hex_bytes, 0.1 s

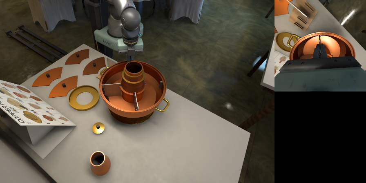R -6 550 606, 0 100 1, 99 0 16, 2. Base. Camera 1456, 5 79 61, 100 -6 0

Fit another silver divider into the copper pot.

80080186D800800800FFF800800800
